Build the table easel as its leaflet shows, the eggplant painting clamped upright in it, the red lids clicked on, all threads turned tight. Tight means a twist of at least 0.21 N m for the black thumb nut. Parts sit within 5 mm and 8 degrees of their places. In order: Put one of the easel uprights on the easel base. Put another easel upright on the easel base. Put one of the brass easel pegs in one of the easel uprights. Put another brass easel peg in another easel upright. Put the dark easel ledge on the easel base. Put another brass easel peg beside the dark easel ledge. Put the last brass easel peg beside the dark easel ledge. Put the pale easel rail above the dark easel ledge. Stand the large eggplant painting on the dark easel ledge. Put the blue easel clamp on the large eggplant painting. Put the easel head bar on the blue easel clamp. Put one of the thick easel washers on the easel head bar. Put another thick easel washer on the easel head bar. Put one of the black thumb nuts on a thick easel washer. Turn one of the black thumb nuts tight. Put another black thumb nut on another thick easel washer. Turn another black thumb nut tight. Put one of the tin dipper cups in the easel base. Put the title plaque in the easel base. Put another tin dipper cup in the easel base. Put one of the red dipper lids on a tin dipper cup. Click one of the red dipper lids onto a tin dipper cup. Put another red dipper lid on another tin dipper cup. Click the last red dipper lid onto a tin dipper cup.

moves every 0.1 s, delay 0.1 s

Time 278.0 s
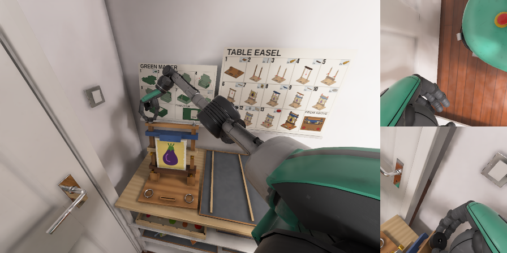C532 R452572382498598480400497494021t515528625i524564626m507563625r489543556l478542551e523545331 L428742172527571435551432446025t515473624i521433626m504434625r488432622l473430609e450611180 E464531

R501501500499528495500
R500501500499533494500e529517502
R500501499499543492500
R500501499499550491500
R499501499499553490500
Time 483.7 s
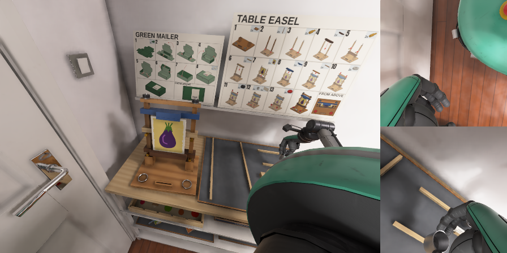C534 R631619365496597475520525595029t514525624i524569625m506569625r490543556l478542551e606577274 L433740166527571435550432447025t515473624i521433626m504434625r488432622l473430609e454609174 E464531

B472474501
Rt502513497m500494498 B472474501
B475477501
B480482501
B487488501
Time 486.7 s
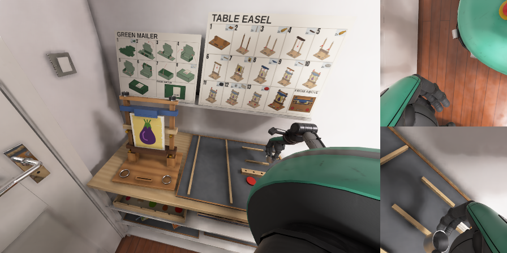C534 R606622363499597477507523597029t516525624i524569625m506569625r490543556l478542551e602583268 L432740167527571435550432446025t515473624i521433626m504434625r488432622l473430609e452609174 E464531

R439499491502489501500e497506490
R439499490502489502500
R439499488502489501500
R439499487502489501500t500514497
R440499486502489501500
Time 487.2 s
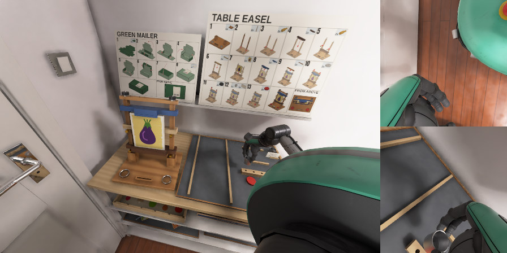C534 R573621357503598481487519597029t516525624i524569625m506569625r490543556l478542551e600587264 L432740167527571435550432446025t515473624i521433626m504434625r488432622l473430609e453609174 E464531

R441498486502489501500
R441498485503489502500
R441499484503489502500
R441499483503489501500e496502511
R441499484503489501500e496501515
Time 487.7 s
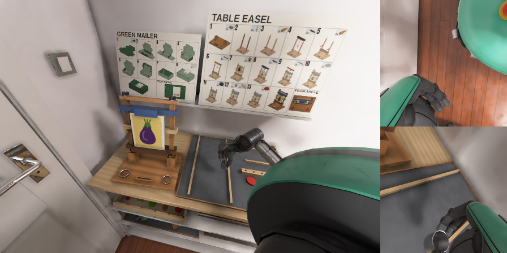C534 R541620349505599487467514593029t515525624i524569625m506569625r490543556l478542551e597589267 L432740167527571435550432446025t515473624i521433626m504434625r488432622l473430609e453609174 E464531

R442499484503489502500
R442500484504488502500
R441500485504488501500
R441500486504488501500
R441501488504488502500
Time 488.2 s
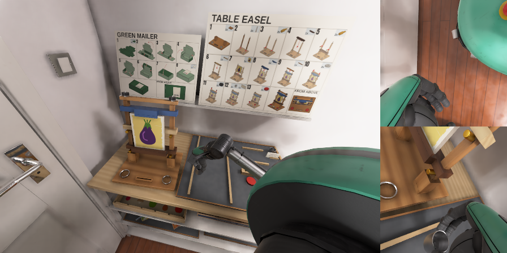C534 R509621341506600495447507585029t515525624i524569625m506569625r490543556l478542551e590592280 L432740167527571435550432446025t515473624i521433626m504434625r488432622l473430609e452609175 E464531

R441503489504489502500
R446505491504489502500
R453506493504490502500t500513497m501495499
R463508495503493501500
R474508497503495501500
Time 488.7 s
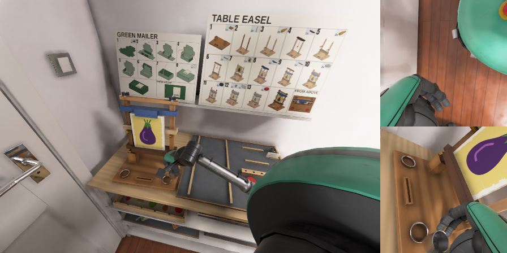C534 R482623336504600503432500574029t515525624i524569625m506569625r490543556l478542551e574598289 L432740167527571435550432446025t515473624i521433626m504434625r488432622l473430609e452609175 E464531

R486507499
R495505499
R499503500
hold
hold
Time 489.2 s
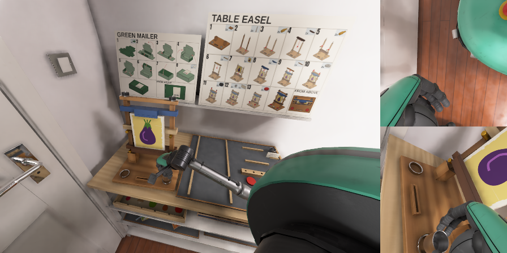C534 R478626336503600505431499572029t514525624i524569625m507569625r490543556l478542551e571600289 L432740167527571435550432446025t515473624i521433626m504434625r488432622l473430609e452609175 E464531

hold
R500501500
R500503500499499501500
R500507501
R501509501499500500500
R500509500
R500509500
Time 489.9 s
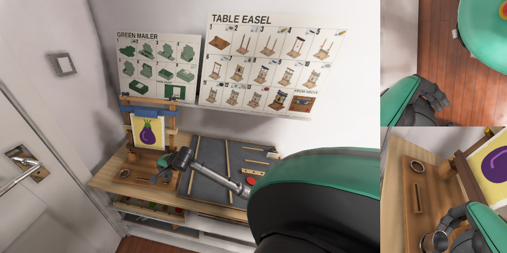C534 R478629336503600504430499572029t514525624i524569625m507569625r490543556l478542551e572600288 L432740167527571435550432446025t515473624i521433626m504434625r488432622l473430609e452609175 E464531

R500507500
R500505500
hold
hold
R500501500t502510498i499494499m500495499
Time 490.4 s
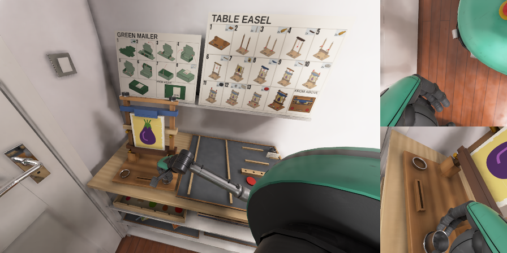C534 R478632336502600504430499572029t515525624i524569625m507569625r490543556l478542551e572600287 L432740167527571435550432446025t515473624i521433626m504434625r488432622l473430609e452609175 E464531

Rt501503500i500498500m500498500
Rt500499500i500501500m500501500
Rt500499500i500501500
Rt500499500i500502500m500502500
Rt500498500i500502500m500503500
Rt500494500i500506500m500506500r500499501l500499501
Rt500493500i500506500m500506500r500497503l500500503
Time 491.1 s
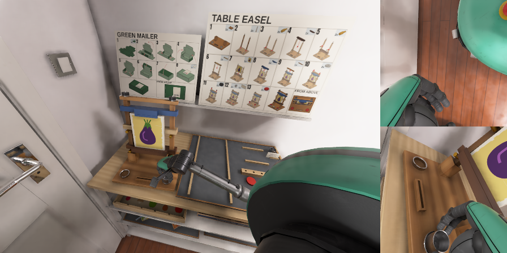C534 R478632336503600504430499572037t514521625i524573626m507574625r490542556l478542551e572600287 L432740167527571435550432446025t515473624i521433626m504434625r488432622l473430609e452609175 E464531

Rr500498506l500499504
Rl501497504
Rt501500500r500500503l501498504
Rr500500502l501499504
Rr500500502
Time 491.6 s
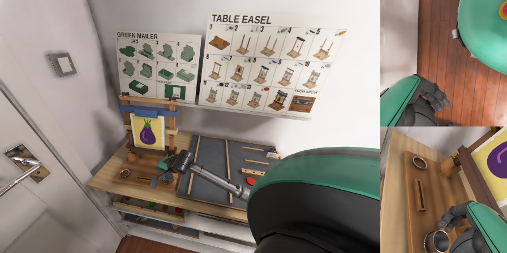C534 R478632336503600504430499572046t515516625i524577626m507578625r490540563l478539558e572600287 L432740167527571435550432446025t515473624i521433626m504434625r488432622l473430609e452609175 E464531

Rr500500502
Rr500500502l500500501
Rr500500502
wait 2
R500497500
R500495500
R500492500
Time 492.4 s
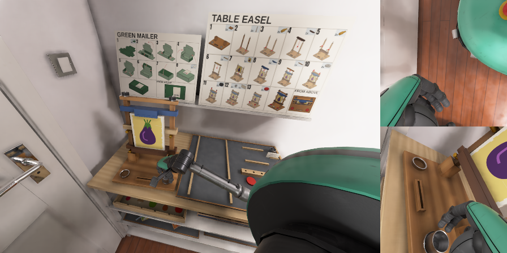C534 R478631336503600504430499572046t515517625i524577626m507578625r490540566l478539560e572600287 L432740167527571435550432446025t515473624i521433626m504434625r488432622l473430609e452609175 E464531

R500489499
R499488499
R499489500
R500491500
R500493500
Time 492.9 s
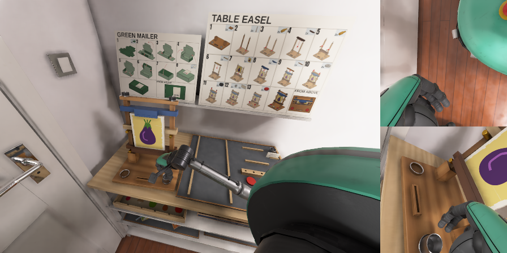C534 R478626336503600504430499572046t515517625i524577626m507578625r490540566l478539560e571600289 L432740167527571435550432446025t515473624i521433626m504434625r488432622l473430609e452609175 E464531

R500496500
hold
hold
R505499501500501500500t500503500i499496500m500497500
R511498502501502501500t500509500i499491500m500491500
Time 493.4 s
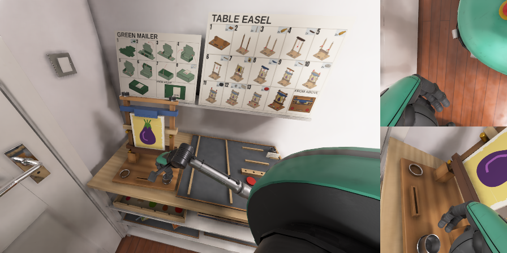C534 R479624336503600504431499572045t515517625i524576626m507577625r490540566l478539560e572599289 L432740167527571435550432446025t515473624i521433626m504434625r488432622l473430609e452609175 E464531

R522496503501504501500t500513500i500488500m500488500
R533495505501506502500t500503500i500498500m500499500
R544494508502509502500t500507498i500496499m499497499r500500499l501500499
R552494511502510502500t500503500i500497500m500496500r500500501l501500500
R556496514501510502500t500504499i500496499m500496499r500501500
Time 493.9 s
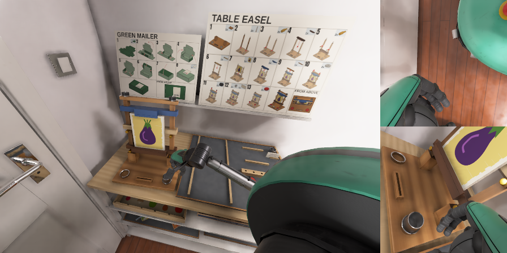C534 R498622340499600506441494580023t515529624i524566625m506567625r490540566l479539559e588593281 L432740167527571435550432446025t515473624i521433626m504434625r488432622l473430609e452609175 E464531

R557497516501511502500t500507498i499495499m500496499r500501498l500500498e531484468
R558498518501511501500t500499500i500499500m500499500r500501500l499500500e523488466
R558500518501510501500t500503500i500498500m500498500r500499500l500500499
R558501519500510500500t500497502i501501501m500500501r500499501l500500501
R558501520500510500500t500501500i500499500m500499500
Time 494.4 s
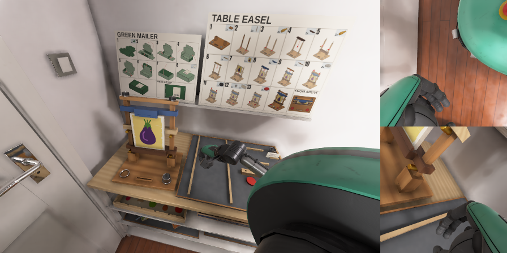C534 R529621350497600508458492590016t515532624i524562625m506564625r490540565l479539559e600586264 L432740167527571435550432446025t515473624i521433626m504434625r488432622l473430609e452609175 E464531

R557502521500510500500t500498500i500501500m500500501
R557503521500510500500i500501500
R557502521499510500500
R557502521499510500500
R557502521499510500500
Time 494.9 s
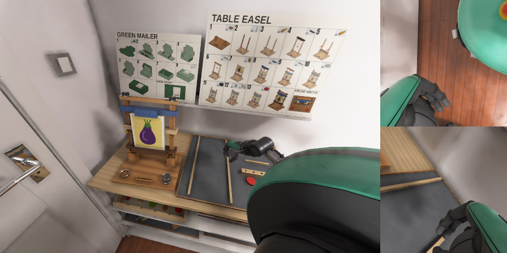C534 R561622361498600507475492597019t515530624i524564625m506564626r490540566l478539559e603583258 L432740167527571435550432446025t515473624i521433626m504434625r488432622l473430609e452609175 E464531

R557503520499510499500
R558502520499510499500e505493507
R558501520499510499500e506492510
R558500519499510499500
R558499518498511500500
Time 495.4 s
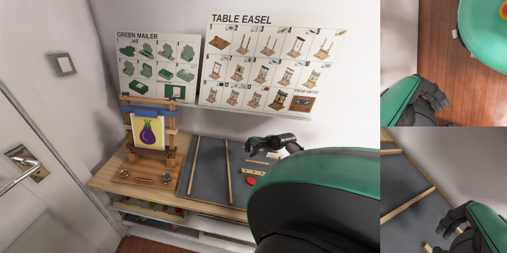C534 R592623372499600505494495600019t515530624i524564625m506564626r490540566l478539559e605579262 L432740167527571435550432446025t515473624i521433626m504434625r488432622l473430609e452609174 E464531

R558497517498511500500
R557497516498511499500
R553499513498510499500
R548499511498509499500
R537501508499507499500
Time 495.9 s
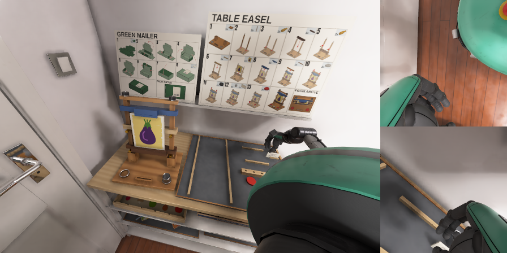C534 R622622379499600501513500599019t515530624i524564625m506564626r490540566l478539559e607575272 L432740167527571435550432446025t515473624i521433626m504434625r488432622l473430609e452609174 E464531

R526503505499505499500
R515504502499503499500
R507503501500502499500
R502502501
hold
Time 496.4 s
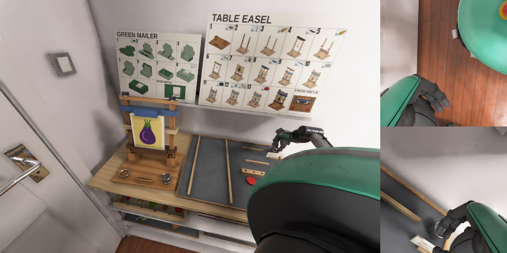C534 R630624381500600500519500598019t515530624i524564625m506564626r490540566l478539559e606574276 L432740167527571435550432446025t515473624i521433626m504434625r488432622l473430609e452609174 E464531

hold
hold
hold
R500504499
R500509499e501499500
R500515500
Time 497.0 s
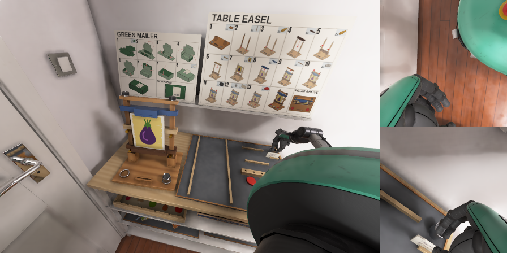C534 R630626381500600500519500598019t515530624i524564625m506564626r490540566l478539559e607574275 L432740167527571435550432446025t515473624i521433626m504434625r488432622l473430609e452609174 E464531

R501519500
R500518500
R500514500
R500509500
R500505500
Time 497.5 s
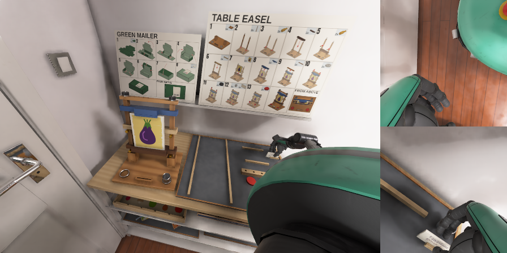C534 R630634381500600500519500598019t515530624i524564625m506563626r490540566l478539559e605576276 L432740167527571435550432446025t515473624i521433626m504434625r488432622l473430609e453609174 E464531

hold
R500502500499500500500
hold
Rm500502499
Rt500501501i500498500m500498500
Rt500504500i500495500m500496500
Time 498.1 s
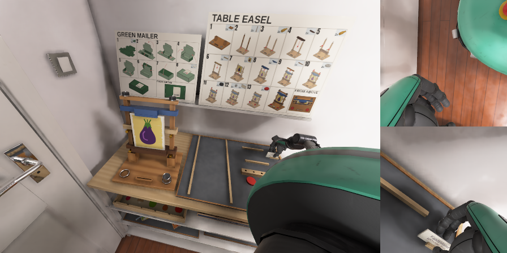C534 R630634381500600500519500598018t515530624i524564625m506563624r490540566l478539559e605576277 L432740167527571435550432446025t515473624i521433626m504434625r488432622l473430609e453609174 E464531

Rt500504500m500497501
Rt500505500i500495500m500496501
Rt500504500i500495500m500496501
Rt500504500i500495500m500496500
Rt500504500i500495500m500495500
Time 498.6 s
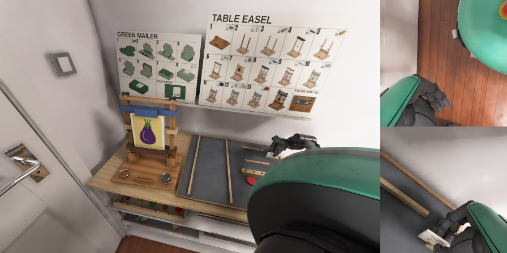C534 R630635381500600500519500598005t515536624i524556626m506555625r490540566l478539559e605576277 L432740167527571435550432446025t515473624i521433626m504434625r488432622l473430609e453609174 E464531

Rt500504500i500495500m500496500
Rt500504498i499498499m500499499
Rt501510496i498496498m500497497r500501498l501500498
Rt502516493i498494496m499494496r500500497
Rt502516494r500500497l501500497
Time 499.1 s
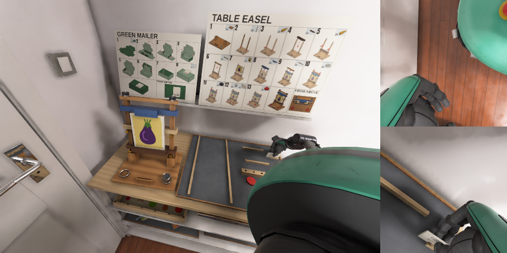C534 R630635381500600499519501598000t515538624i523553625m507553624r490540565l479539558e605576277 L432740167527571435550432446025t515473624i521433626m504434625r488432622l473430609e453609174 E464531

Ri499493497m499493497r500500497
Rr500500497l501500498
Rr500500497l500500498
Rr500500497l500500498
hold
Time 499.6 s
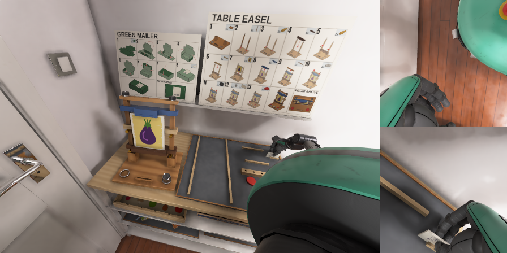C534 R630635381500600499519501598000t515539624i524553625m506553625r490540560l479539555e605576277 L432740167527571435550432446025t515473624i521433626m504434625r488432622l473430609e453609174 E464531

R500500500r500501497l500501498
R500498500
R499494500
R494489498r499501499l500501499
R487485496
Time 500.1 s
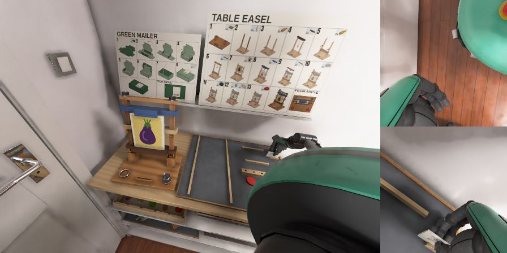C534 R629632380500600499519501598000t515539624i524553625m506553625r490541557l479540552e605575276 L432740166527571435551432446025t515473624i521433626m504434625r488432622l473430609e452609174 E464531

R477481494
R467479492499501501500t501515495r500502499l500501499
R456479489498501502500
R448481486498500502500
R444483485499500502500e501502487
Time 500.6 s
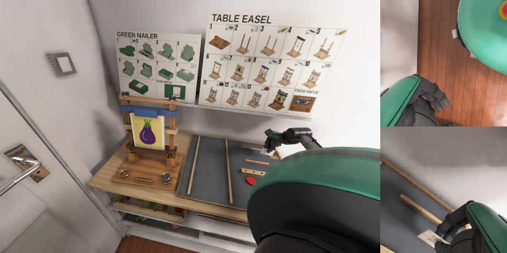C534 R610622375498600498519503598000t515539624i524553625m506553625r490543556l478542551e606577268 L432740167527571435550432446025t515473624i521433626m504434625r488432622l473430609e452609174 E464531

R442485484498500503500e500501491
R441487483498499503500e499502495
R442488483498499503500
R442490482498499504500
R441489483498499504500
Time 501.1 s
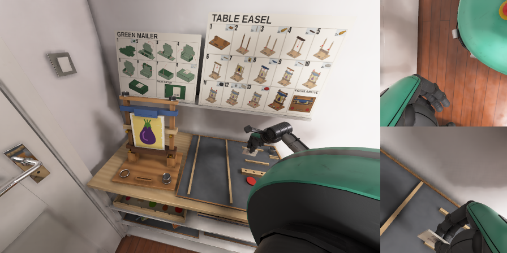C534 R578615366494600495518506598000t515539624i524553625m506553625r490543556l478542551e606579265 L432740167527571435550432446025t515473624i521433626m504434625r488432622l473430609e452609174 E464531

R441491482498498504500e498501509
R441492482499498504500e498500512
R442494482499498504500e496501516
R442495482499499504500e495501521
R442495482499498503500e494499526
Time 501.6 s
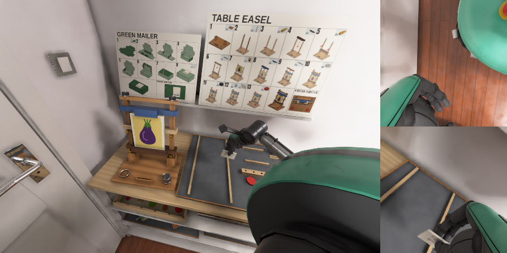C534 R546611356488599493515509598000t515539624i524553625m506553625r490543556l478542551e604579272 L432740167527571435550432446025t515473624i521433626m504434625r488432622l473430609e453609174 E464531

R442496482499498503500m500492495e492498531
R442498482499498503500e489497535
R442499482499498503500e484498538
R441500482499498503500
R441501483499499503500
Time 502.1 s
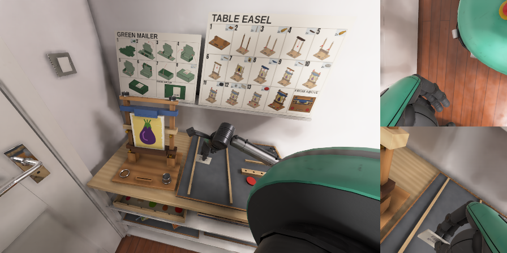C534 R514610346484598491512511599000t515539624i524553625m507553624r490543556l478542551e596579292 L432740167527571435551432446025t515473624i521433626m504434625r488432622l473430609e452609175 E464531

R441503484500499503500
R440504484500498502500
R440506484500498500500
R440508486501499499500
R439511488502499497500
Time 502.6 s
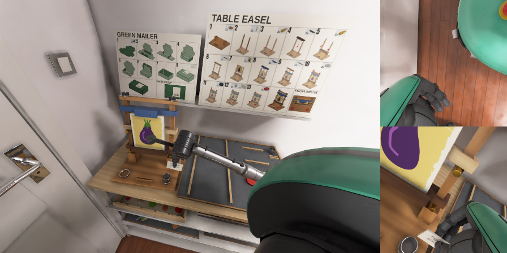C534 R482613337483598491510510599000t515539624i524553625m507553624r490543556l478542551e567592303 L432740167527571435550432446025t515473624i521433626m504434625r488432622l473430609e452609174 E464531

R441514491503499495500
R446517495504500493500
R453520499505501492500
R465519501504501493500
R476517502503501494500
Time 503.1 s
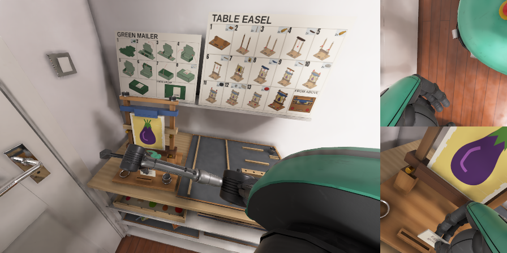C534 R455622335497600498511502599000t515539624i524553625m507553624r490543556l478542551e537595304 L432740167527571435550432446025t515473624i521433626m504434625r488432622l473430609e453609174 E464531

R488514502502501497500
R496509502501501499500
R500504501
R500501500
Rt502514494m498492496
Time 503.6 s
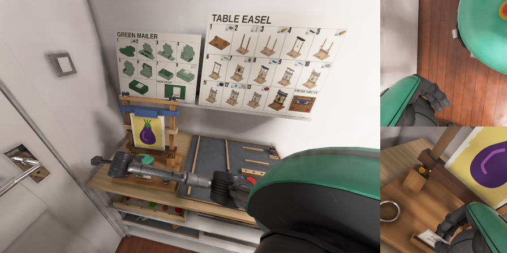C534 R452626336500600500512500599000t515539624i524553625m507553624r490543556l478542551e533595303 L432740167527571435550432446025t515473624i521433626m504434625r488432622l473430609e452609175 E464531

hold
hold
R500501500500499499500
R500502500
R499503501499499499500
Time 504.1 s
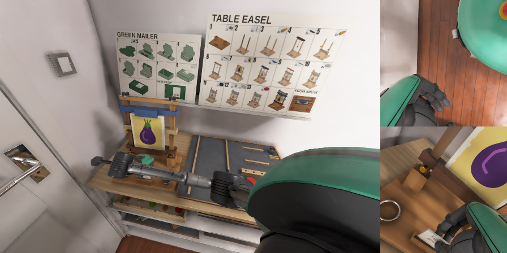C534 R452627336501600500511500599000t515539623i524553625m506553624r490543556l478542551e533595303 L432740167527571435550432446025t515473624i521433626m504434625r488432622l473430609e452609175 E464531

R499504501
R499503500499500499500
R500503500
R500503500
R501504500
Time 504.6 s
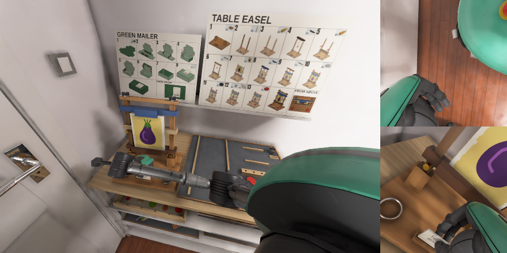C534 R451629336502600499511501599000t515539623i524553625m506553624r490543556l478542551e532595303 L432740167527571435550432446025t515473624i521433626m504434625r488432622l473430609e452609175 E464531

R500503500
R500503500
hold
hold
hold
R500500499e501498503
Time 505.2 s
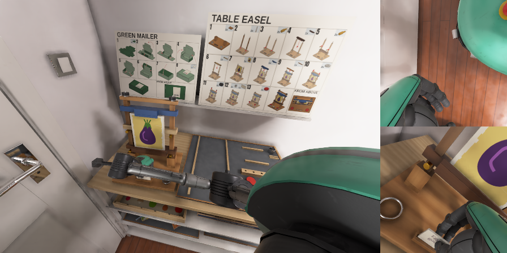C534 R451629336502600499511501599000t515539623i524553625m506553624r490543556l478542551e532595303 L432740167527571435550432446025t515473624i521433626m504434625r488432622l473430609e452609175 E464531

R500497499
R500495500
R500493501
hold
hold
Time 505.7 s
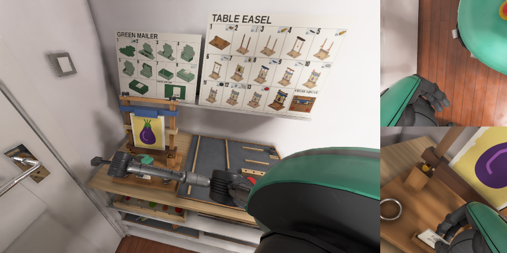C534 R451627336502600499511501599000t515539623i524553625m506553624r490543556l478542551e532594304 L432740167527571435550432446025t515473624i521433626m504434625r488432622l473430609e452609174 E464531

hold
R500500499502499500500
R500501499503499500500
R501501499503499500500
R500501499503499500500
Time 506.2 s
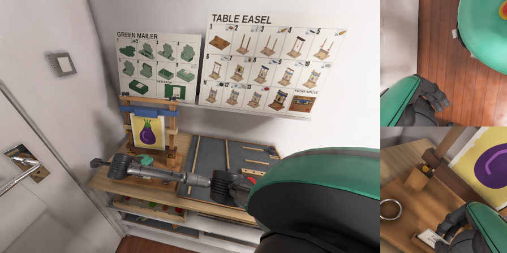C534 R452628336502600502510498600000t515539623i524553625m506553624r490543556l478542551e533594304 L432740167527571435550432446025t515473624i521433626m504434625r488432622l473430609e452609174 E464531

R500502499502499500500
R500503499
R500503500
R500503500
R500503500
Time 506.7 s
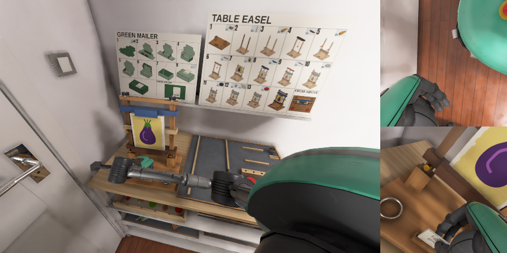C534 R451629336502600504509496600000t515539623i524553625m506553624r490543556l478542551e533595304 L432740167527571435550432446025t515473624i521433626m504434625r488432622l473430609e452609174 E464531

hold
R500501500
hold
hold
Rt501514495i497492497
hold
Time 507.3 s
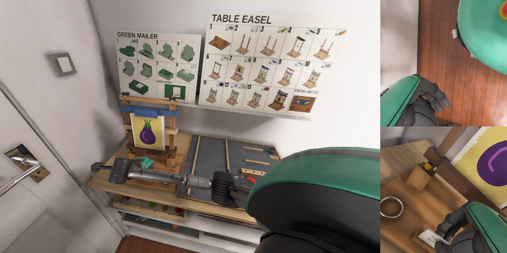C534 R451630336502600504509496600000t515539623i524553625m506553624r490543556l478542551e533595303 L432740167527571435550432446025t515473624i521433626m504434625r488432622l473430609e452609174 E464531

R500502499501500500500
R500504499
R500505500
R500504500
hold
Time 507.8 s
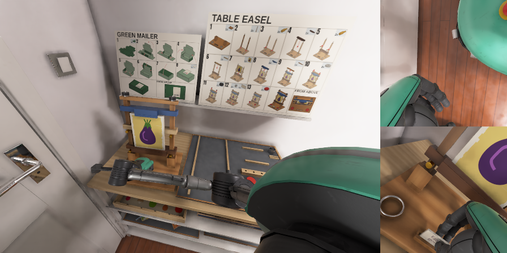C534 R451632336502600505509495599000t515539623i523553625m505552624r490543556l478542551e533595303 L432740167527571435550432446025t515473624i521433626m504434625r488432622l473430609e452609174 E464531

hold
R500500500
hold
Rt501511497i499494498m500494498
Rt500504499i500498499m500498499
